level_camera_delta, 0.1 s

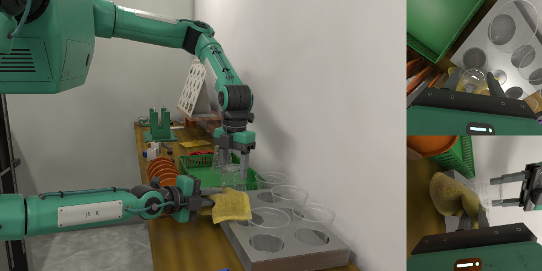R 36 366 818, 82 17 55, 14 -99 10, 15. L 87 314 867, 0 100 -1, 71 0 -70, 59. Base. Camera 452, 0 23 97, 100 0 0

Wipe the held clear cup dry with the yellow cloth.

R496508502500500501494 L500500499500520500497 B500500500
